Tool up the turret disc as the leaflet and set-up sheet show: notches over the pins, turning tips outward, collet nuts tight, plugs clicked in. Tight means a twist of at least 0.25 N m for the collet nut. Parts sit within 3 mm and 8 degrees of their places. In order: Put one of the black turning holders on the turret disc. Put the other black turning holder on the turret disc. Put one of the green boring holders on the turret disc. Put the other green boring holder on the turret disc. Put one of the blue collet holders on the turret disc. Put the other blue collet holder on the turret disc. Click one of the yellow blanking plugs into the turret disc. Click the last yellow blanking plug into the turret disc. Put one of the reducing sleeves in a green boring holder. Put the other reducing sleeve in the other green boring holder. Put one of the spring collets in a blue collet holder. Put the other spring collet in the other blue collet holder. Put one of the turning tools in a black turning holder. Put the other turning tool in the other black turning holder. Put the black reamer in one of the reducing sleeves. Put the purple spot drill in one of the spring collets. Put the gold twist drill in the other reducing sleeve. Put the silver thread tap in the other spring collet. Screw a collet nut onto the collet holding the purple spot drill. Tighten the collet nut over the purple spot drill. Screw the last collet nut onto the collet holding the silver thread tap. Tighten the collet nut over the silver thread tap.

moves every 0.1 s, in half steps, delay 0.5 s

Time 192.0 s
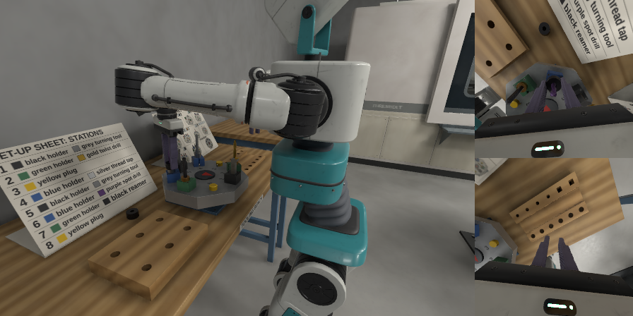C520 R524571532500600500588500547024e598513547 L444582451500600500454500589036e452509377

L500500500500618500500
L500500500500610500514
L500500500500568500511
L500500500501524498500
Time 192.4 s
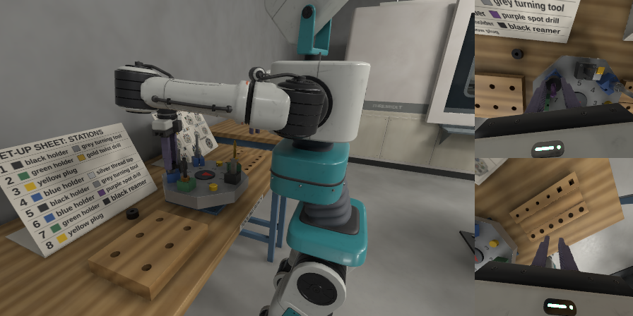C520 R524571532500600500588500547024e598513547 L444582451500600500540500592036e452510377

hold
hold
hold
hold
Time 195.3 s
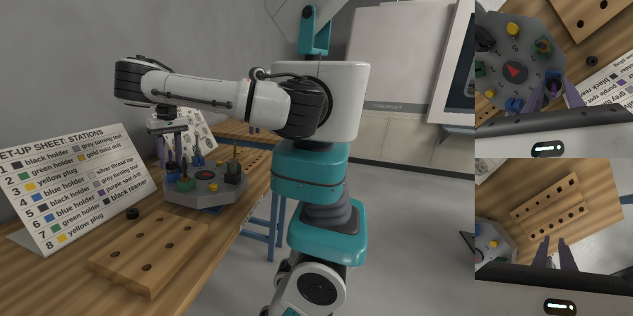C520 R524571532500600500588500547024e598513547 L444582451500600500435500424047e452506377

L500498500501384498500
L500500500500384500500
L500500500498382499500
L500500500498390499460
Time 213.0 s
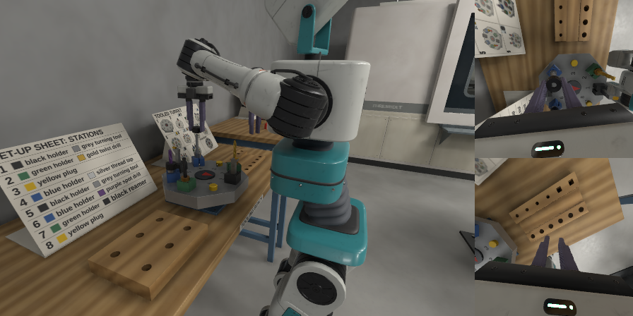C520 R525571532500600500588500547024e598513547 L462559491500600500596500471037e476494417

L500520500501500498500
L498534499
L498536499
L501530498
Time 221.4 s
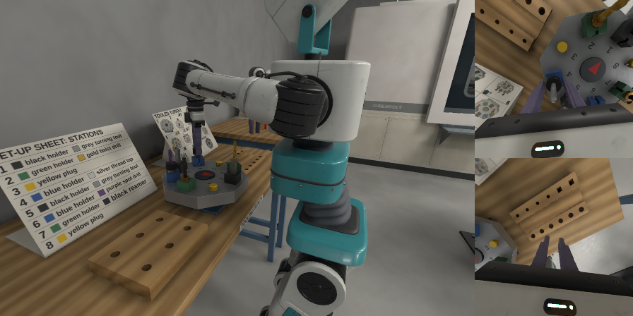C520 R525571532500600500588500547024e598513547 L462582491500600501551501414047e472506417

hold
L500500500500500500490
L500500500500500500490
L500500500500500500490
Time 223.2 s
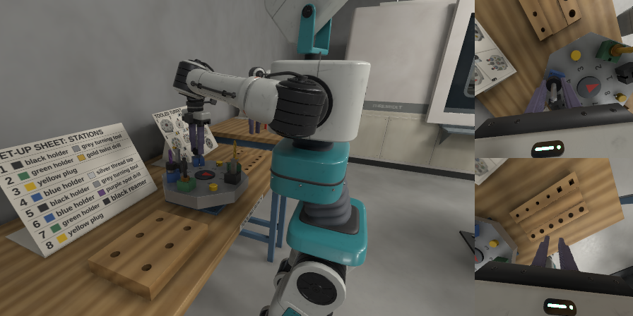C520 R524571532500600500588500547024e598513547 L462582491500600500555500417037e472506416

L500500500501616503500
L500500500502616501500
L500500500500618500500
L500500500499618502500
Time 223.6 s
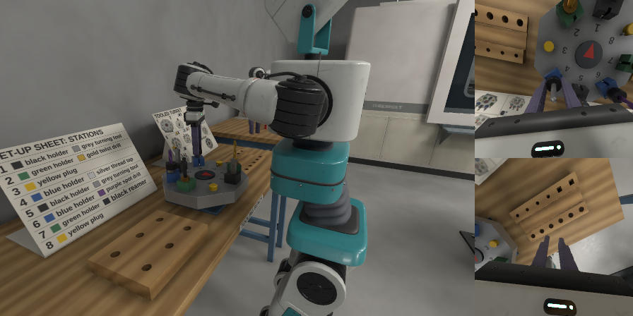C520 R524571532500600500588500547024e598513547 L462582491501600500470500405037e472508416

L500500500500618500500
L500500500500616500500
L500500500501616503500
L500500500502618501500
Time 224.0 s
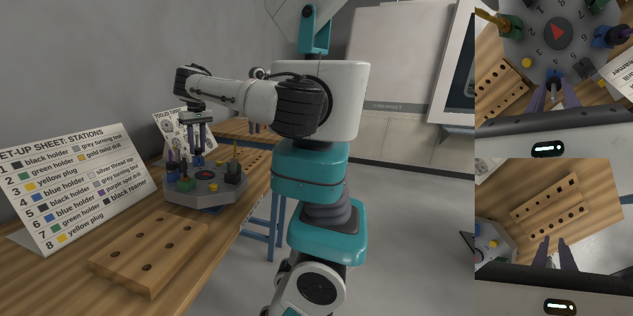C520 R524571532500600500588500547024e598513547 L462582491500600500407500463037e471509416

L500500500502618501500
L500500500501618503500
L500500500501618503500
L500500500500616500500
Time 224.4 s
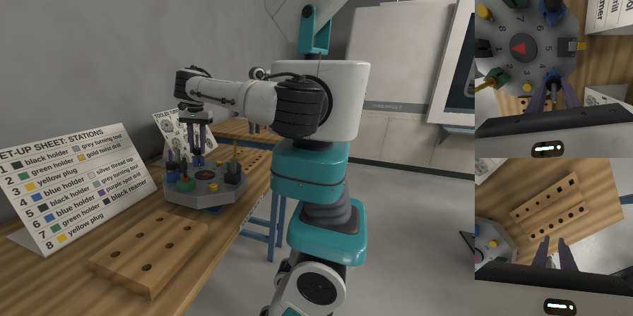C520 R524571532500600500588500547024e598513547 L462582491500600500408500539037e471510416

L500500500500616500500
L500500500502618501500
L499500502502618501500
L499500502500616500500
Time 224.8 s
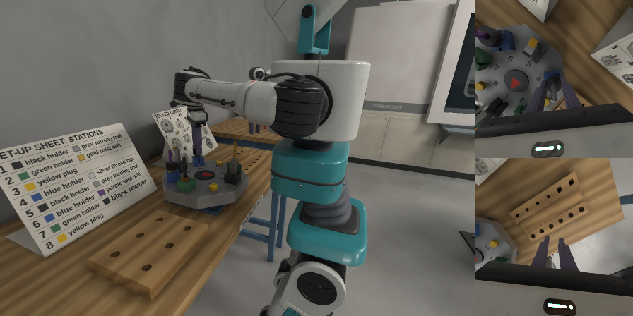C520 R524571532500600500588500547024e598513547 L462582491500600500473500596037e471511416

L497500501500608500514
L498500499503568499510
L498500499503524499500
L498500499500504500500
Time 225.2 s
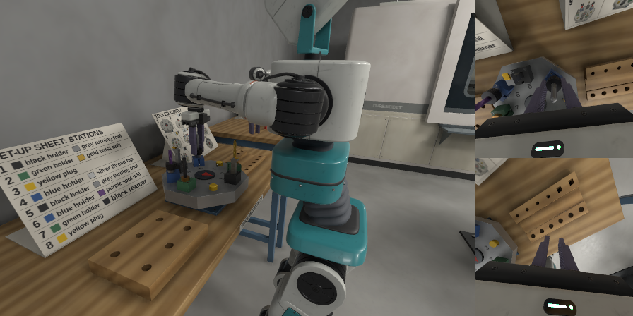C520 R524571532500600500588500547024e598513547 L462582491500600500566500575037e471512416

L502500501
hold
hold
hold
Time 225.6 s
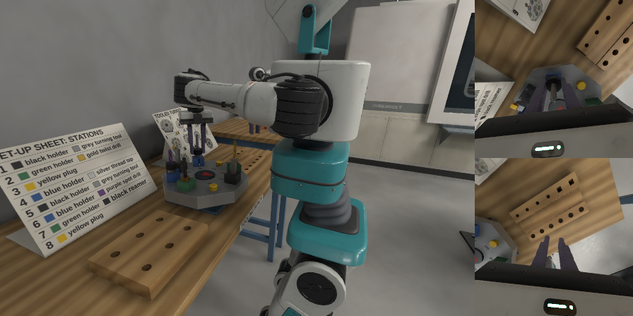C520 R525571532500600500588500547024e598513547 L462582491500600501595500532042e471512416

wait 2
L500500500500450500500
L500500500500400500500
L500500500501384498500
L500500500501384498500
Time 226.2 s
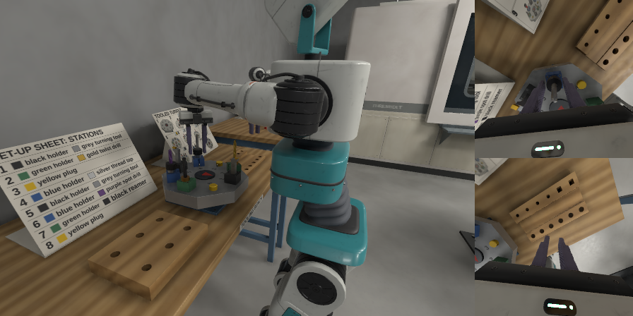C520 R524571532500600500588500547024e598513547 L462582491500600501595500531047e471512416

L498500499498384499500
L500500500498382499500
L500500500500382500500
L500500500500384500500e501490498
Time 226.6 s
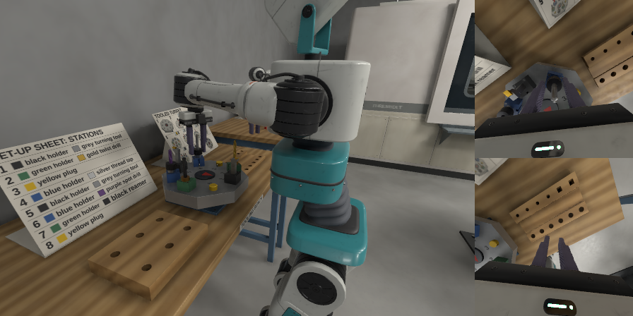C520 R524571532500600500588500547024e598513547 L462582491500600501570500572047e471512416

L500500500501384498500
L500500500501382498500
L500500500500382500500
L500500500500384500500
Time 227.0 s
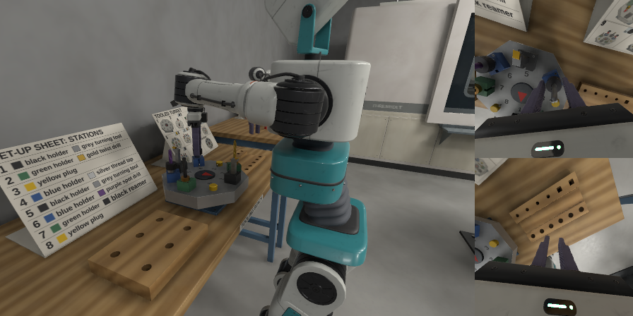C520 R525571532500600500588500547024e598513547 L462583491500600500488500599047e471512416

L500500500500384500500
L500498500500382500500
L500498500500382500500
L500500500501384498500
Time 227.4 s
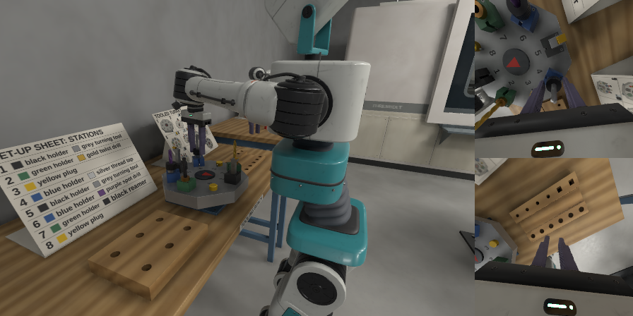C520 R524571532500600500588500547024e598513547 L462583491500600500410500544047e471510416

L500502500501384498500
L500500500500384500500
L500500500500382500500
L500500500500382500500
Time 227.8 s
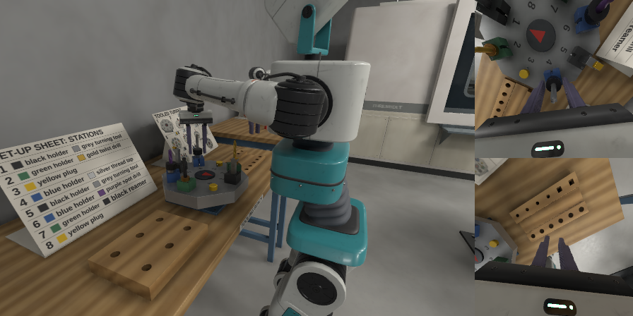C520 R524571532500600500588500547024e598513547 L462582491500600500409500458047e471509416

L498500499499384497500
L500500500499384497500
L500500500500382500500e504486502
L502500501500382500500
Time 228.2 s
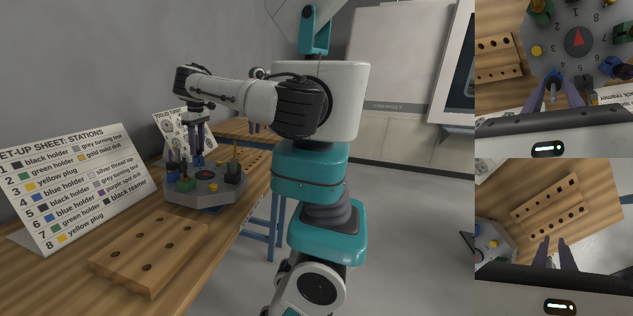C520 R524571532500600500588500547024e598513547 L462582491500600501465501406047e471508416

L502500501500384500500
L500500500498392499460
L500500500499432497460
L500500500500476500460
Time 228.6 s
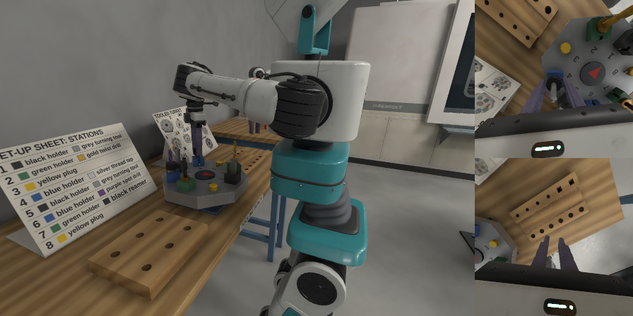C520 R524571532500600500588500547024e598513547 L461583491500600501560500420047e472506416

hold
L498500499500500500464
hold
hold
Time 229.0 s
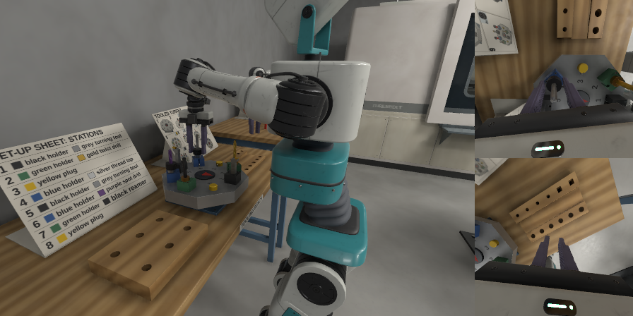C520 R525571532500600500588500547024e598513547 L462583491500600500598500478047e473505417

hold
L498500499500550500500
L498500499500600500500
L498500499500616500500
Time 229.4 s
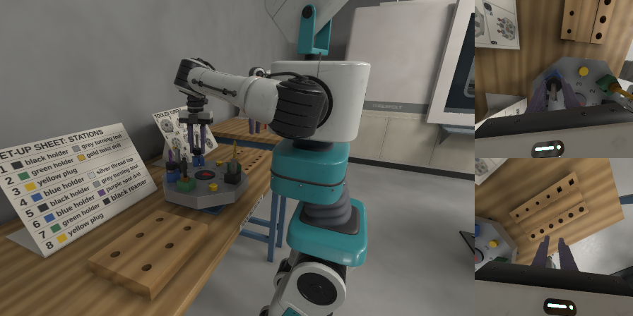C520 R525571532500600500588500547024e598513547 L462583491500600500598500482036e473505417

L498500499502616501500
L498500499502616501500
L498500499501618503500
L498500499501618503500
L497500501502616501500
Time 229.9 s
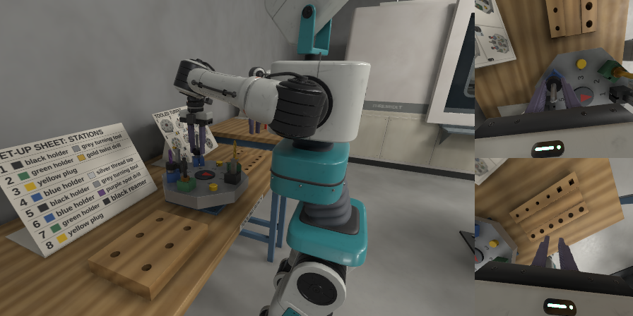C520 R525571532500600500588500547024e598513547 L462583491500600500579500439036e472506417

L497500501502616501500
L497500501502618501500
L497500501502618501500
L499500502502616501500
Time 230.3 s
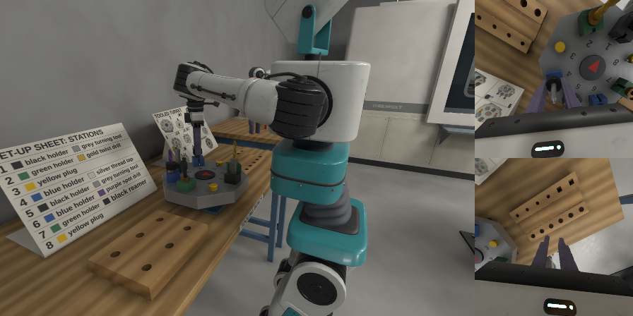C520 R525571532500600500588500547024e598513547 L462583491500600500514500401036e472507416

L499500502502616501500
L499500502502618501500
L499500502502618501500
L499500502502618501500
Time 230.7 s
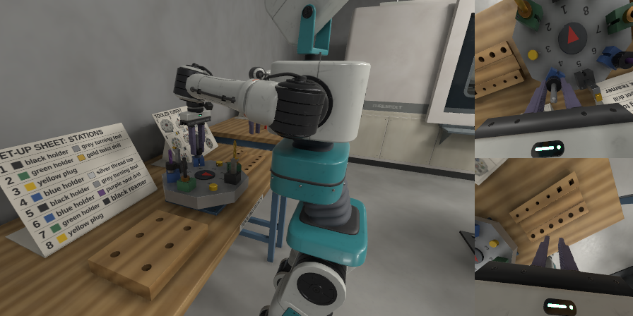C520 R525571532500600500588500547024e598513547 L462583491500600500424500435036e472509416

L499500502503616499500
L500500500503616499500
L500500500502618501500
L500500500502618501500
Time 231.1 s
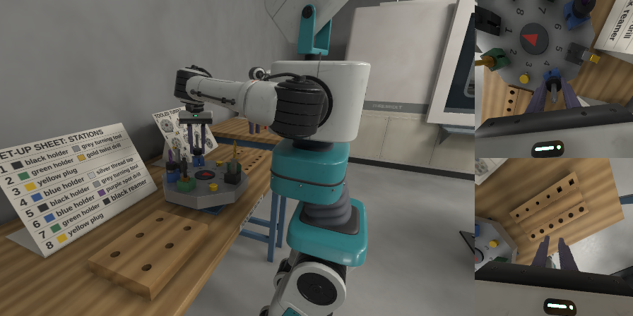C520 R525571532500600500588500547024e598513547 L462583491500600500402500518036e472510416

L500500500500616500500
L500500500500616500500
L500500500500618500500
L500500500500618500500
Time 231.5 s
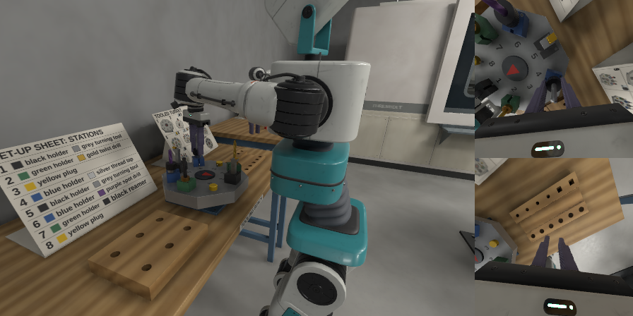C520 R524571532500600500588500547024e598513547 L462583491500600500452500588036e471511416

L500500500500618500500
L500500500500608500515
L498500499500568500511
hold
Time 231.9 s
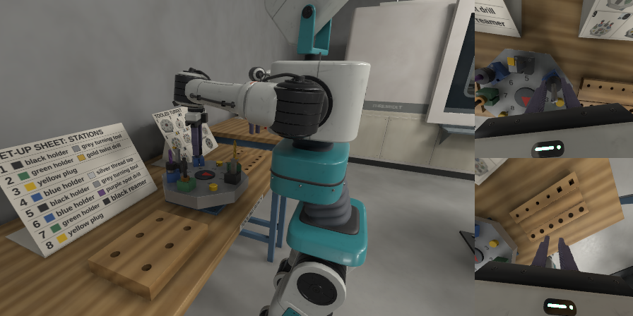C520 R525571532500600500588500547024e598513547 L462583491500600500537500593036e471512416

hold
L502500501
hold
hold
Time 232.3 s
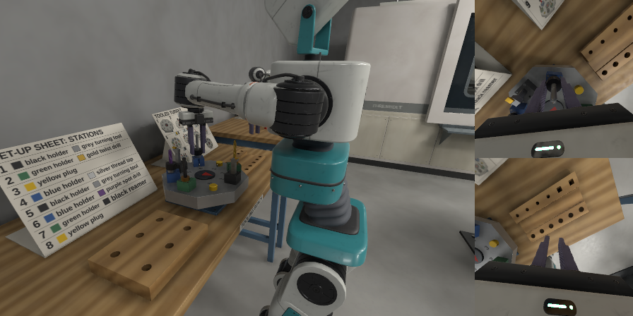C520 R525571532500600500588500547024e598513547 L462583491500600500593500536036e471513416

hold
L500500500500452500500
L500500500501402498500
L500500500501386498500
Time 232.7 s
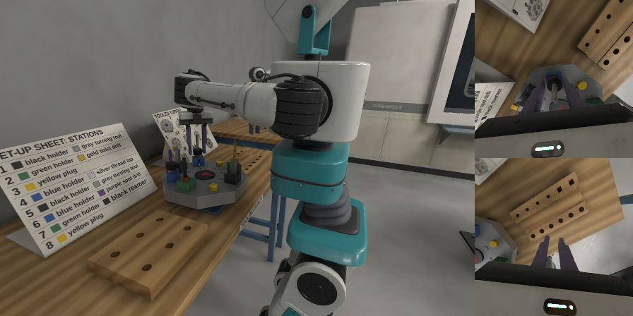C520 R525571532500600500588500547024e598513547 L462583491500600500595500532047e471513416

L500500500500384500500
L500500500500384500500
L500500500500384500500
L498500499500382500500e502488501
L500498500501382498500
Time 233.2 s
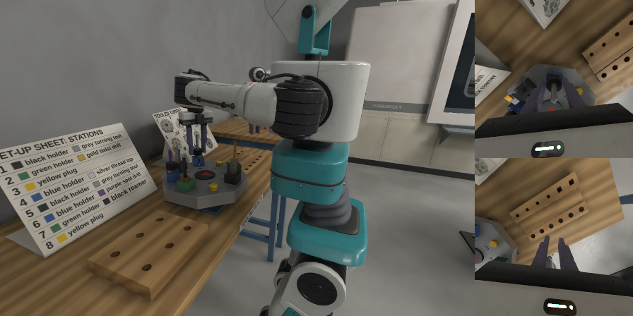C520 R525571532500600500588500547024e598513547 L462583491500600501570499572047e471512416

L500498500501384498500
L500500500501384498500
L500500500500384500500
L500500500500384500500
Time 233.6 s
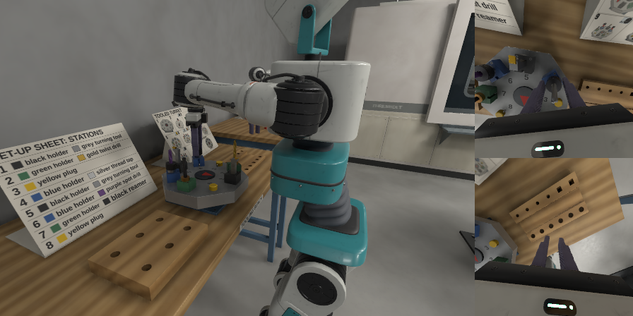C520 R525571532500600500588500547024e598513547 L462583491500600500500500600047e471512416

L500500500501384498500
L500500500501384498500
L500500500498384499500
L500500500498392499460
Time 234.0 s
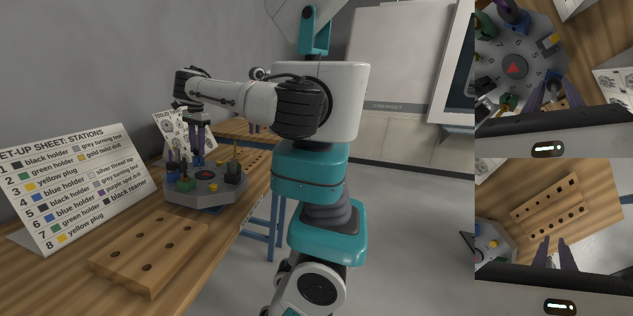C520 R524571532500600500588500547024e598513547 L462583491500600501416500554047e471510416

L500500500500432500460
L500500500502476501460
hold
hold
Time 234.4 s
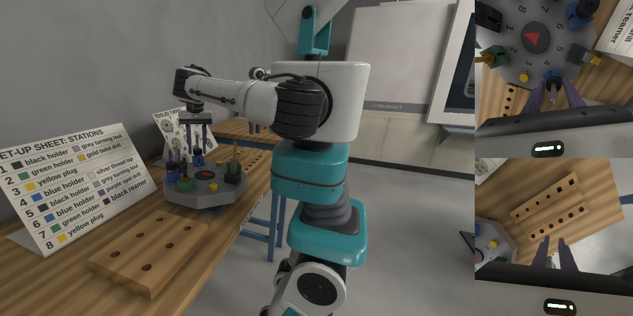C520 R524571532500600500588500547024e597513547 L461583491500600501405500470047e472509416

L498500499500500500490
L498500499500500500490
L500500500500500500490
hold
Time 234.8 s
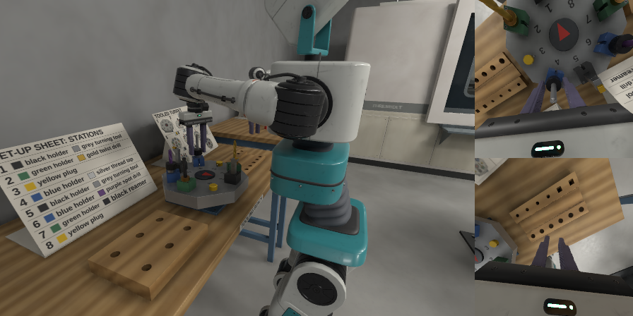C520 R524571532500600500588500547024e598513547 L462583491500600501425500434041e471509416

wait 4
L498500499500546500500
L498500499500592500500
L498500499500606500500
L498500499500606500500
L498500499499608502500
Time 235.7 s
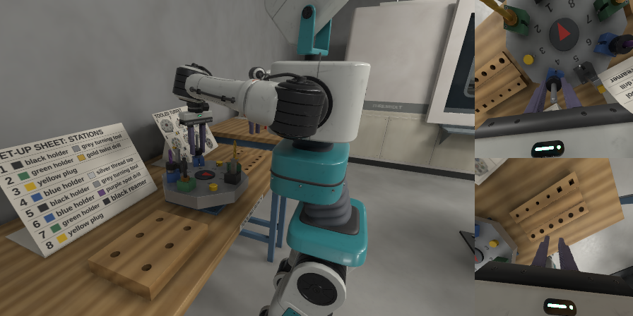C520 R525571532500600500588500547024e598513547 L462583491500600501425500434037e471509416

L498500499499608502500
L498500499499608502500
L498500499501608503500
L498500499501608503500
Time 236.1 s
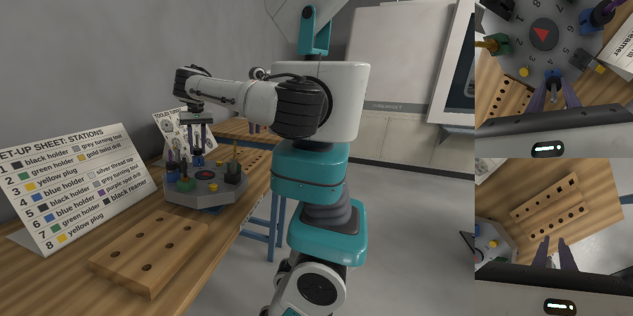C520 R525571532500600500588500547024e598513547 L462583491500600501400500492037e471510416

L497500501501608503500
L497500501501608503500
L497500501501610503500
L502502501500612500500
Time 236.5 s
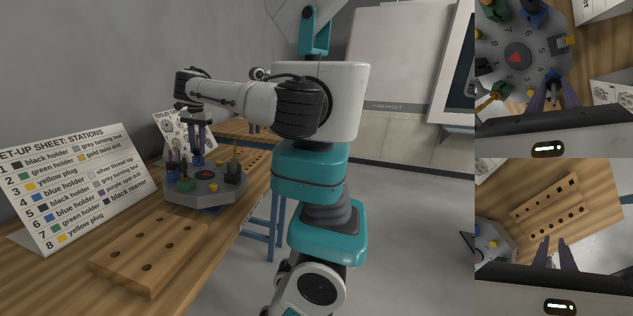C520 R525571532500600500588500547024e598513547 L462583491501600500426500567037e471511416

L503500499500604500500
L503500499500566500500
L504502497500528500500
L501502498500510500490
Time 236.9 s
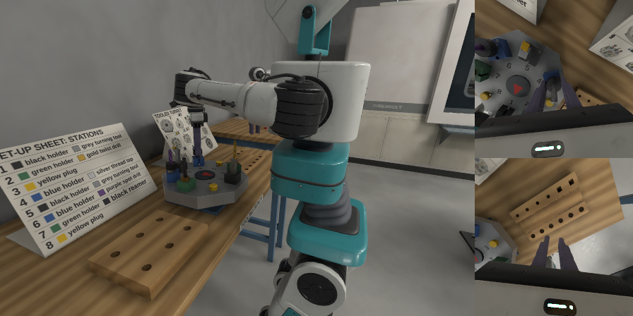C520 R525571532500600500588500547024e597513547 L461583491500600500497500600037e471512416

L501502498500506500490
L501502498500506500490
hold
hold
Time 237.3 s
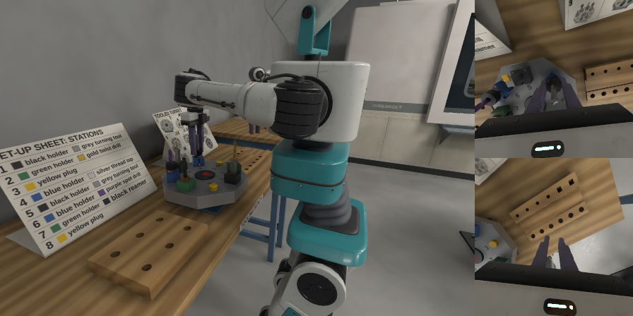C520 R525571532500600500588500547024e598513547 L461583491500600500551500586037e471512416

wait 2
L501502498500526500500
L501502498500546500500
L501500498500536500500
hold
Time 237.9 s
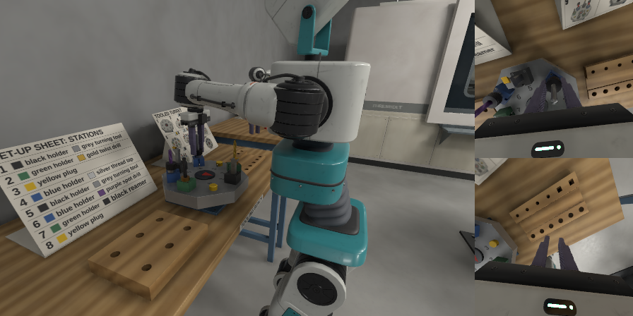C520 R525571532500600500588500547024e598513547 L461583491500600500553500585037e471512416

hold
L498500499500526500500
L498500499500546500500
L501500498500534500500
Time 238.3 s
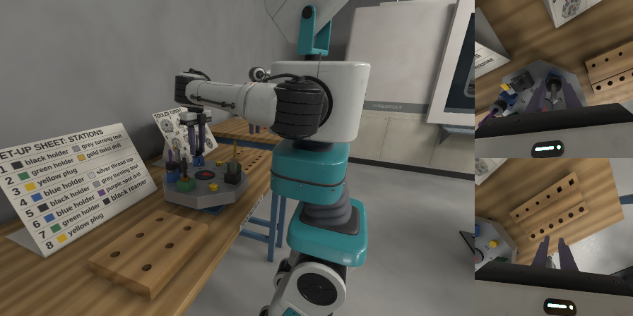C520 R525571532500600500588500547024e598513547 L462583491500600500569500572037e471512416

L500500500500512500490
L501500498500502500490
L499500497500502500490
L499500497500502500500
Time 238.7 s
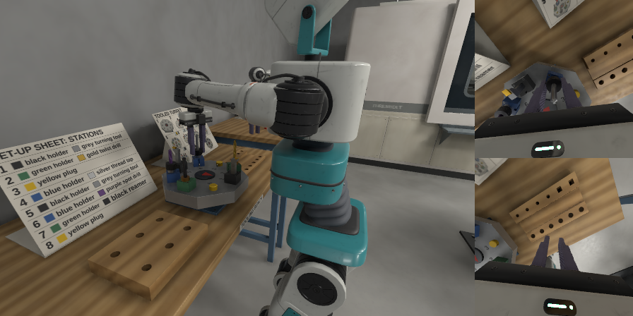C520 R525571532500600500588500547024e598513547 L462583491500600500581500559036e471512416

hold
hold
hold
hold
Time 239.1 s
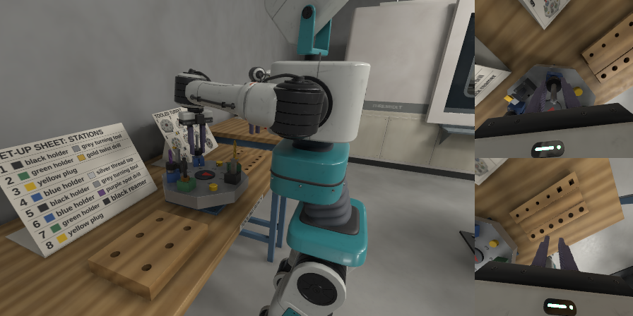C520 R525571532500600500588500547024e598513547 L462583491500600500583500555036e471512416

hold
L499500497500502500516
hold
hold
hold
L502500501
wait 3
L500452500502500501518
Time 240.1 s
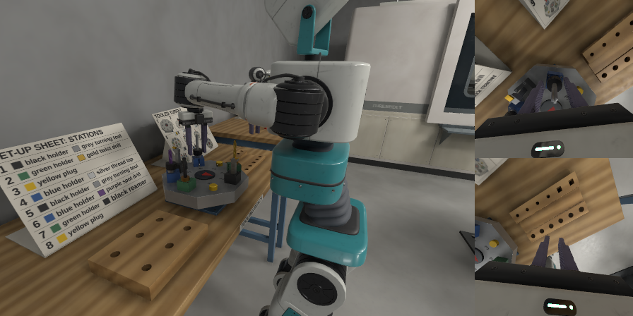C520 R524571532500600500588500547024e597513547 L461583490500600500584500555052e471512416

L500404500502498501500
L498384499506498501500
L496390494511498501500
L476408471514498502500
L460430445516500503500
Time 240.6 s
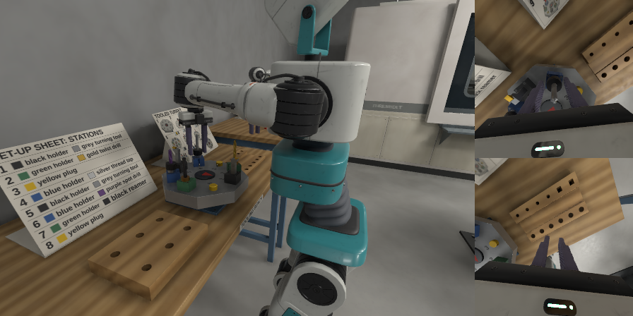C520 R524571532500600500588500547024e598513547 L462582491500600500584500555052e471510415

L446462423511500501500
L438490411503498499500e454492410
L436506406496498498500
L437506404494498499500
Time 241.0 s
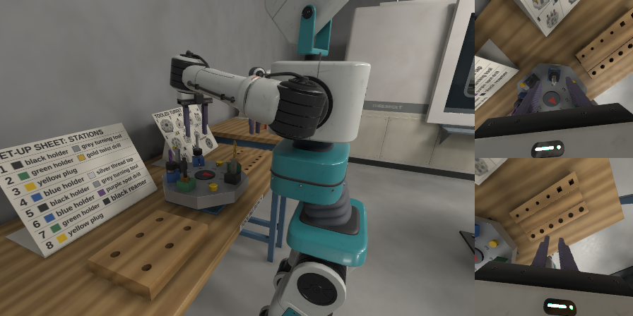C520 R525571532500600500588500547024e598513547 L461558490498600507583497556070e467498408

L437508404
L435506405
L435504405497498501500
L436504406
